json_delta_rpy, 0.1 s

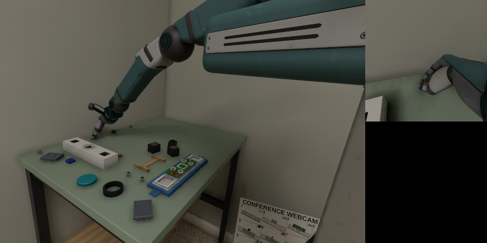R 773 266 814, 12 46 -88, 97 -25 0, 3, tips 16 33 124, 16 60 125, 7 44 67. Base. Camera -107 387 1133, 79 -55 -26, -55 -83 8

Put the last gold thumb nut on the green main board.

{"arm": {"position": {"x": 0.0, "y": 0.0, "z": 9.0}, "grip": 0.00, "thumb": {"thumb_x": 1.0, "thumb_y": 1.0, "thumb_z": -0.1}, "index": {"index_x": 1.0, "index_y": -1.0, "index_z": -0.1}}}
